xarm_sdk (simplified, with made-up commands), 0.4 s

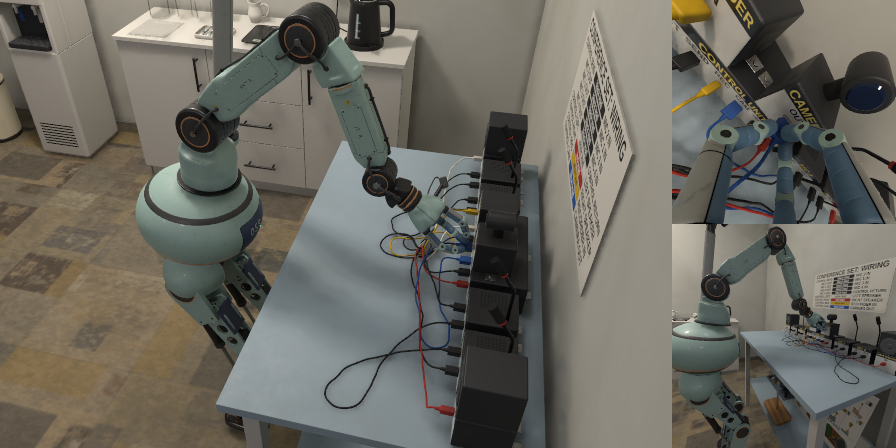R 621 -65 138, 82 -3 -57, 24 -89 39, 11, tips 0 -17 146, 5 2 142, -15 10 147. Base. Camera 597 -1158 1027, -20 76 -62, 97 25 0
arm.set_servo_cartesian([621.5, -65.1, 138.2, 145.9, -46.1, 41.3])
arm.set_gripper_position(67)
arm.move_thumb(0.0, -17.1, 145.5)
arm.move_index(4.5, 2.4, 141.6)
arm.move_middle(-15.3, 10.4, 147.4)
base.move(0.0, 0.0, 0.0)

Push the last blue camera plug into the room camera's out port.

arm.set_servo_cartesian([626.4, -65.0, 137.7, 145.6, -46.3, 41.5])
arm.set_gripper_position(2)
arm.move_thumb(0.0, -0.3, 137.2)
arm.move_index(-4.6, -2.5, 134.9)
arm.move_middle(4.6, -5.5, 134.2)
base.move(0.2, 0.0, 0.0)
